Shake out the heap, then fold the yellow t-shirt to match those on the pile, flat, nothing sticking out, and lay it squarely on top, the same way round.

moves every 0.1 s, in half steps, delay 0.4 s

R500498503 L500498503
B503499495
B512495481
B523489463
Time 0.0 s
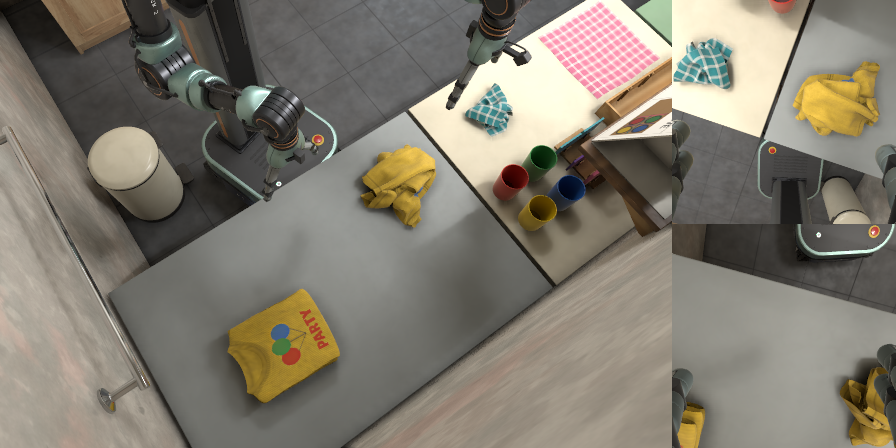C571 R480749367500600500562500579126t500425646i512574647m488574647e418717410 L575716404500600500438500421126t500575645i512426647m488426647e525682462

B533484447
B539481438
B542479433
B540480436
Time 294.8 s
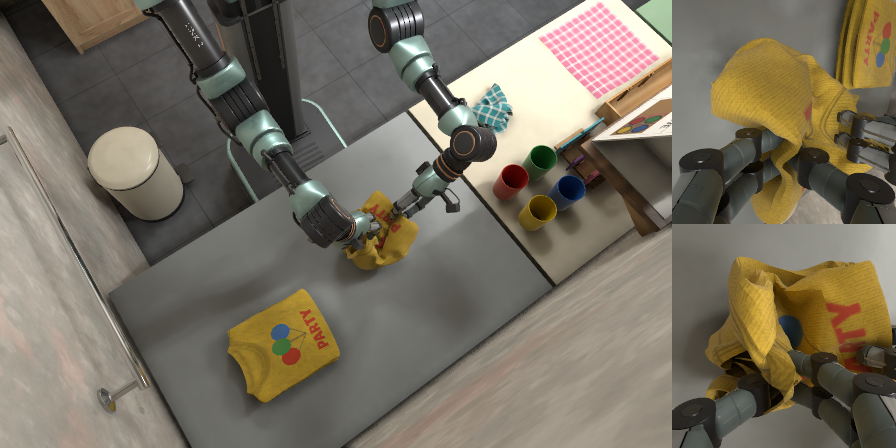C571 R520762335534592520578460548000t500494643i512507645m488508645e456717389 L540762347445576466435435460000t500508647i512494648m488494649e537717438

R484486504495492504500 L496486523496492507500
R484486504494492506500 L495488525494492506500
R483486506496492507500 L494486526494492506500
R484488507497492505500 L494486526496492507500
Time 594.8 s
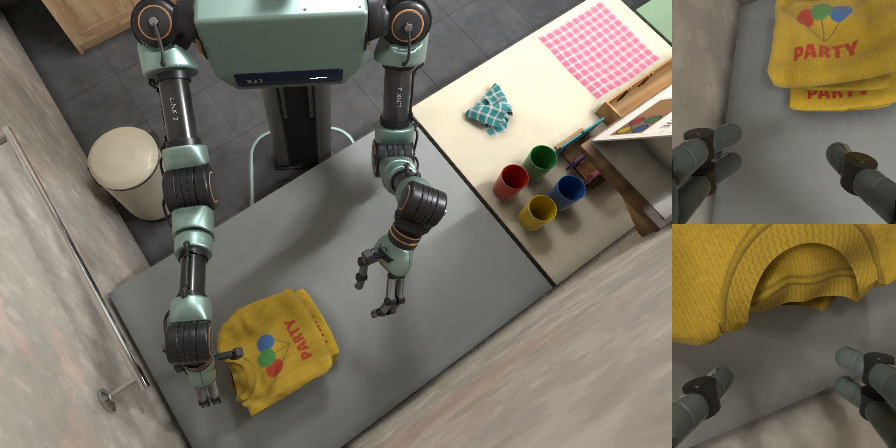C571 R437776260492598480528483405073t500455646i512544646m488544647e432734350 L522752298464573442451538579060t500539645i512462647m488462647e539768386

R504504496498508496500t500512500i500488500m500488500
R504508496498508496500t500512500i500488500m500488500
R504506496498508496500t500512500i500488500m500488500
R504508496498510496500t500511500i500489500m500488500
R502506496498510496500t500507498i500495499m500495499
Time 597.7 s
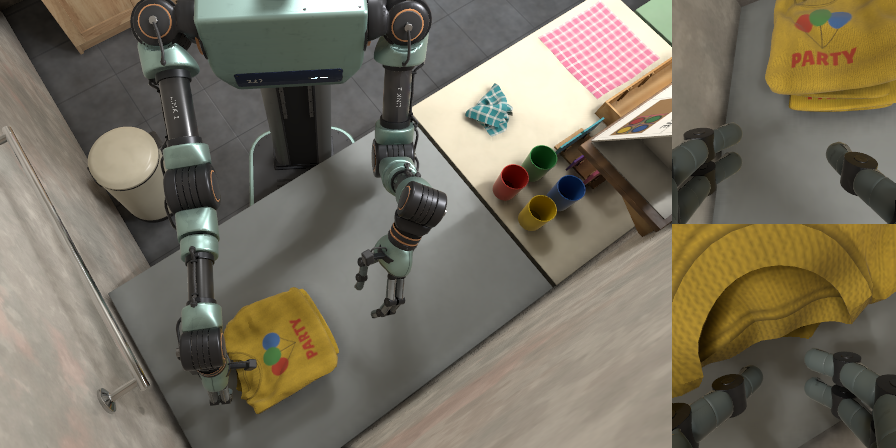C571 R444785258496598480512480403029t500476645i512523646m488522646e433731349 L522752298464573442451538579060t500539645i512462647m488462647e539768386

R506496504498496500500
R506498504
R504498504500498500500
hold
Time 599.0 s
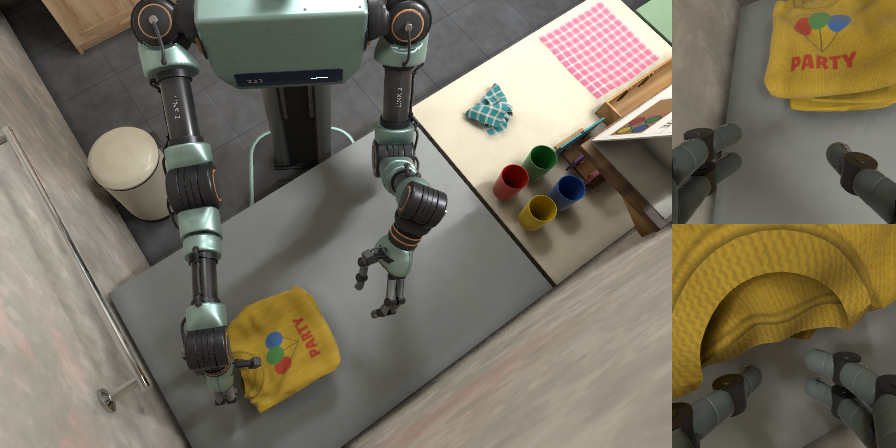C571 R446785258497598480516481403030t500476646i512523646m488522646e435730349 L523752298464573442451538579060t500539645i512462647m488462647e539768386

R491472510494494500500
R491464510494494500500t500498500
R493462510494494500500
R493462510494494500500
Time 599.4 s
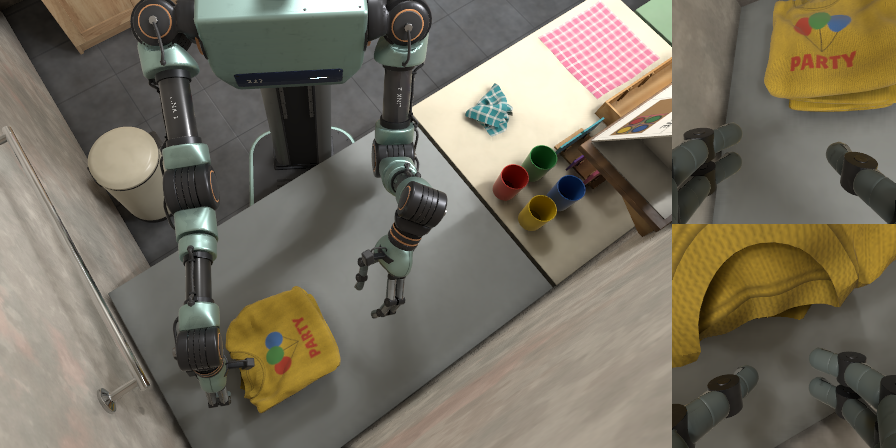C571 R443782258497598478517479404039t500472645i512527646m488527646e433731349 L523752298464573442451538579060t500539645i512462647m488462647e539768386

R493460510494492498500
R493462512494492498500t500495500i500504500m500505500
R493462514492492496500t500487500i500513500m500513500
R495464520492492492500t500479500i500520500m500521500
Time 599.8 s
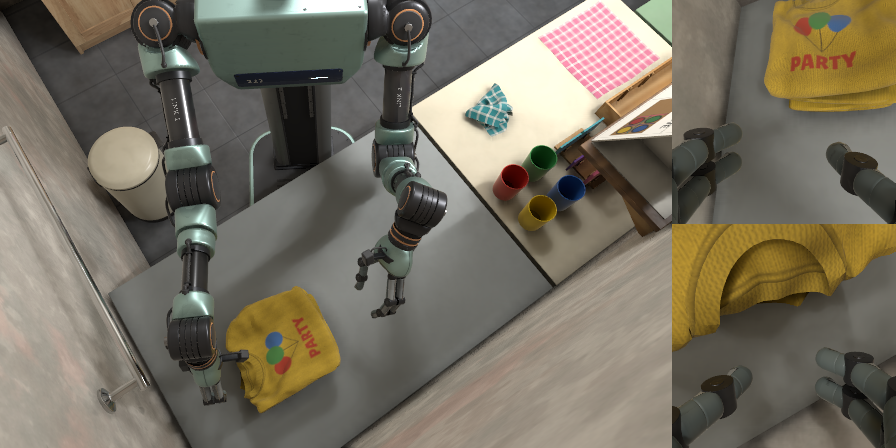C571 R442775259498596474521475406045t500469645i512530646m488530646e432736351 L522752298464573442451538579060t500539645i512462647m488462647e539768386

R497464526491492489500t500482500i500519500m500519500
R500462530491492489500i500512500m500512500
R502466534489492489500
R504466536489492489500
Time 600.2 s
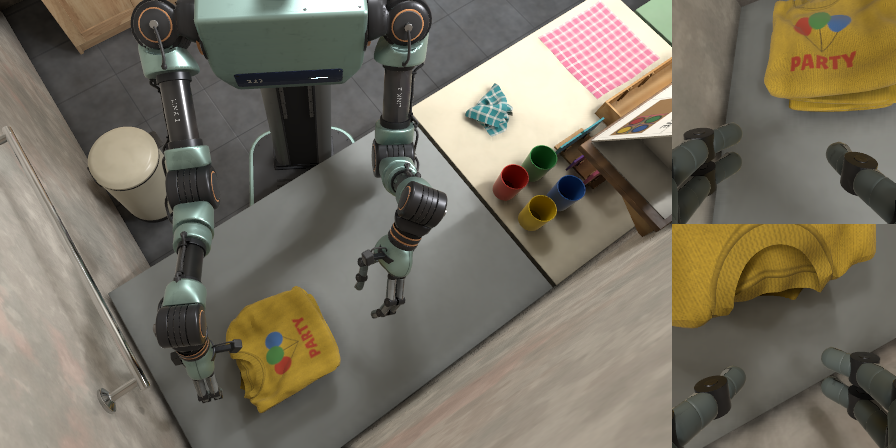C571 R440768261502595469525469408060t500461645i512538647m488537647e431740353 L523752298464573442451538579060t500539645i512462647m488462647e539768386

R504474538491490489500
R504478540491490489500
R502482540491492489500
R504486542493494490500
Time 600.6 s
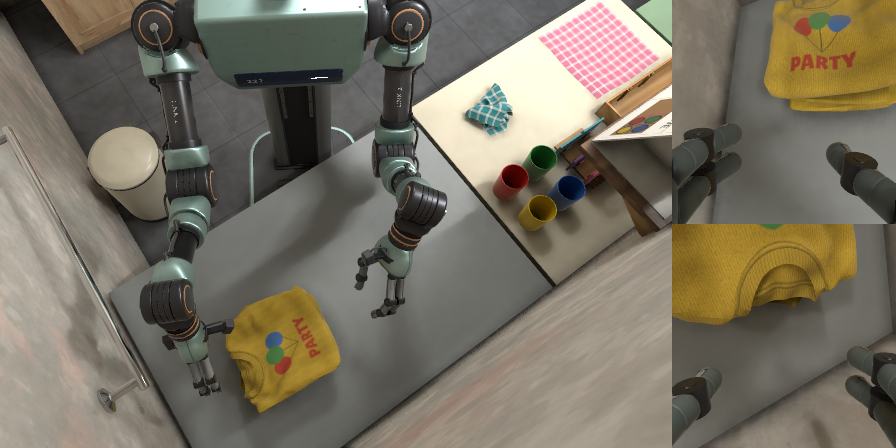C571 R441761267511592462528460413089t500446645i512553647m488553647e429746357 L522752298464573442451538579060t500539645i512462647m488462647e539768385

R504488542495494490500
R503490546495492490500
R503488546495492490500
R503490550495492490500
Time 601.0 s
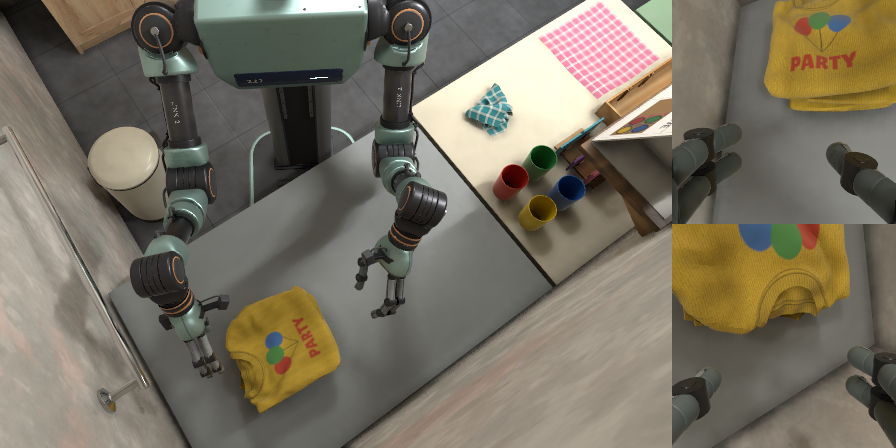C571 R442756274520588457530452417090t500446645i512553647m488553647e426753362 L522752298464573442451538579060t500539645i512462647m488462647e539768385

R503490552495494490500
R505492554493494488500
R507492556493492488500
R505494556495492490500
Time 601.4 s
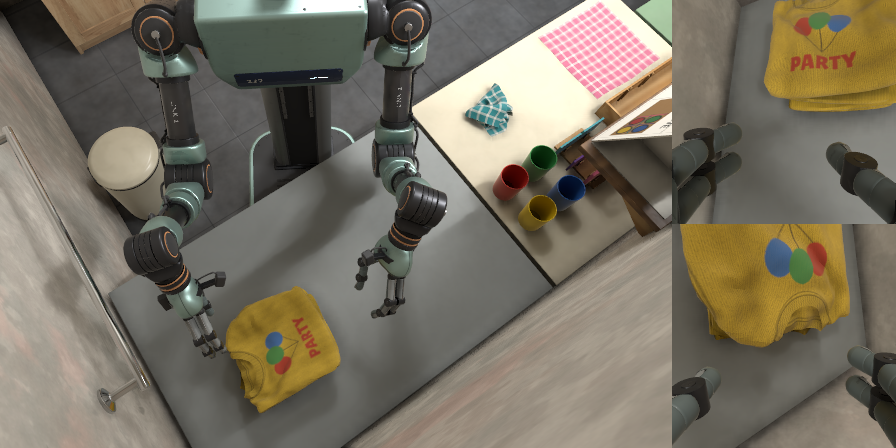C571 R443754283529584454530447421090t500446645i512553647m488553647e422759367 L522752298464573442451538579060t500539645i512462647m488462647e539767385

R507494560495492490500
R506496562495492490500
R506496562495492490500
R506496562495494490500
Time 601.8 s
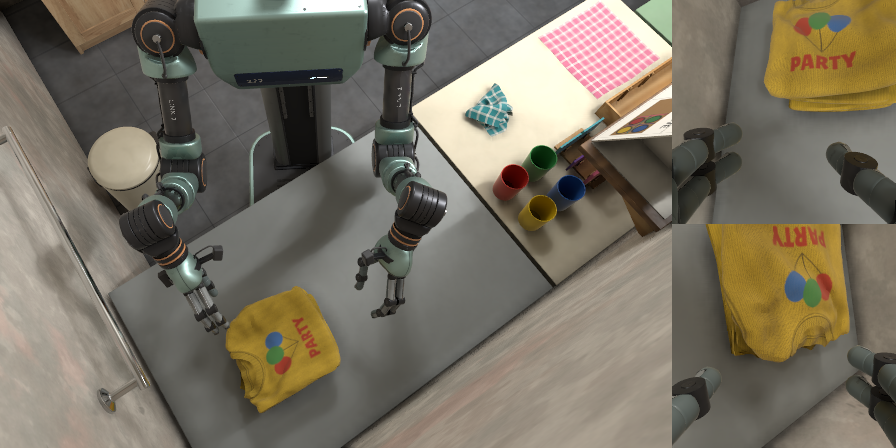C571 R444753294538579452530440426090t500446645i512553647m488553647e417765374 L522752298464573442451538579060t500539645i512462647m488462647e539767385

R504498540496496494500
hold
R502498502
hold
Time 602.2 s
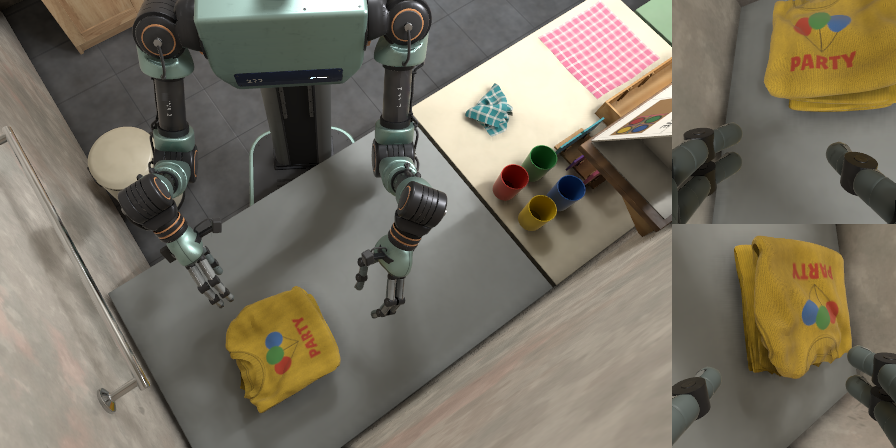C571 R446752307545574450529435430090t500446645i512553647m488553647e410770383 L522752298464573442451538579060t500539645i512462647m488462647e539767385

hold
L500498504
hold
hold
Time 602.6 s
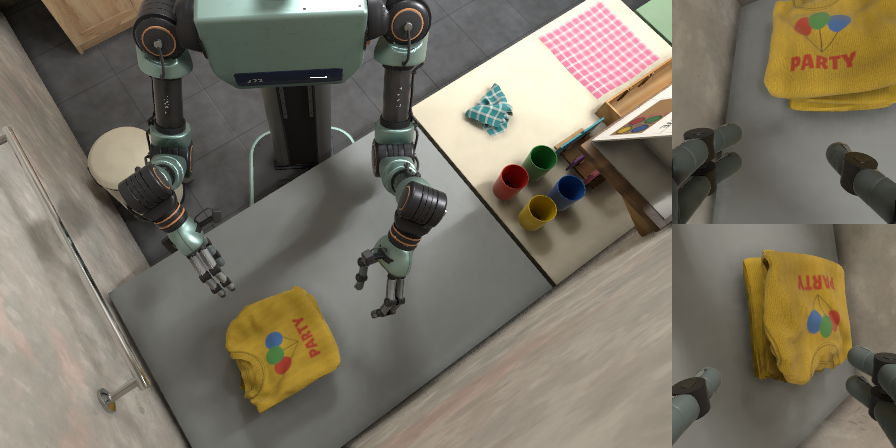C571 R446752310547573450529434431090t500446645i512553647m488553647e407772387 L522752298464573442451538579060t500539645i512462647m488462647e539767385

hold
hold
hold
hold
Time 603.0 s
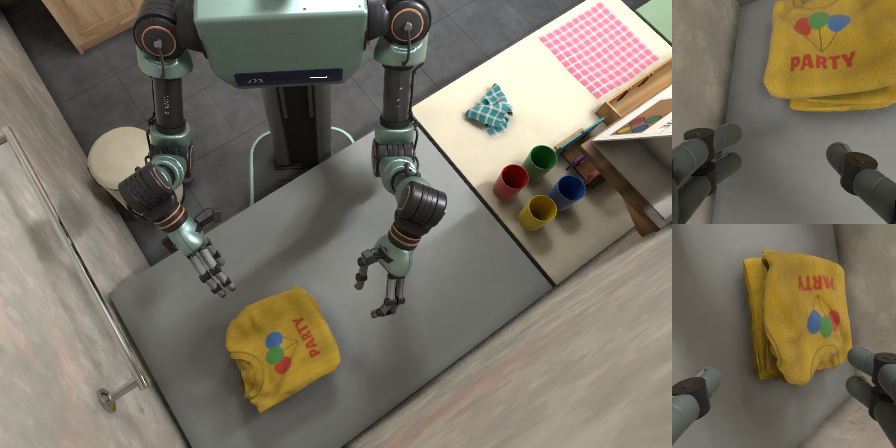C571 R446752310547573450529434431090t500446645i512553647m488553647e407772387 L522752298464573442451538579060t500539645i512462647m488462647e539768386

hold
hold
hold
hold
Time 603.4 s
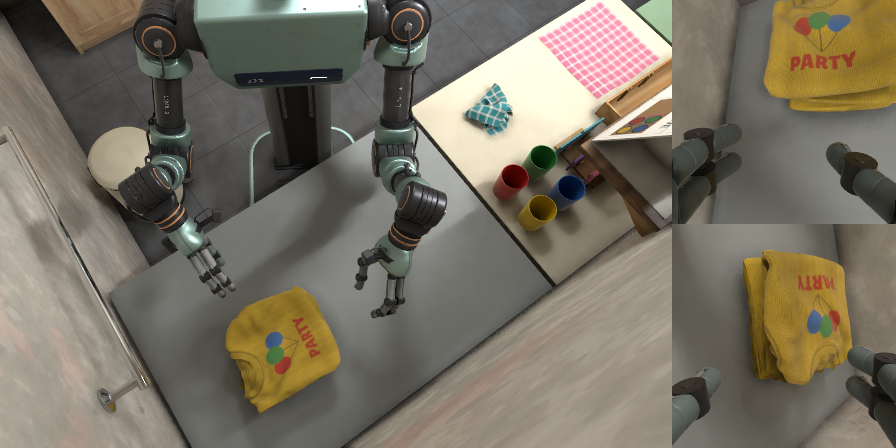C571 R446752310547573450529434431090t500446645i512553647m488553647e407772387 L522752298464573442451538579060t500539645i512462647m488462647e539768386

hold
hold
hold
hold
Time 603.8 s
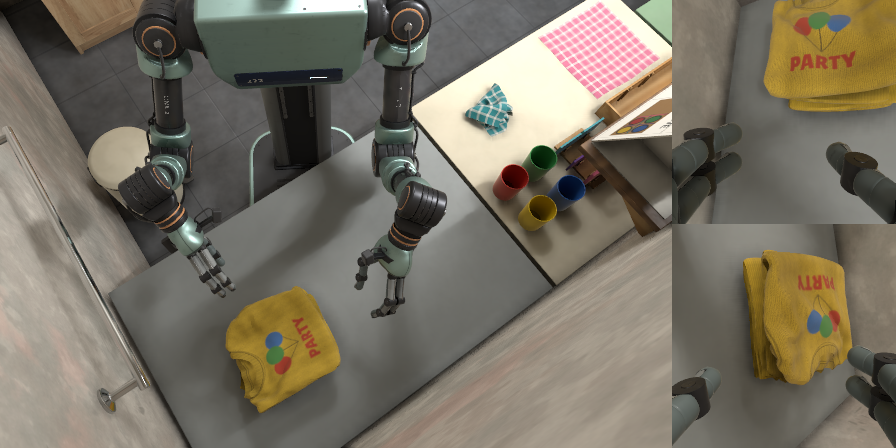C571 R446752310547573450529434431090t500446645i512553647m488553647e407772387 L522752298464573442451538579060t500539645i512462647m488462647e539768386

done
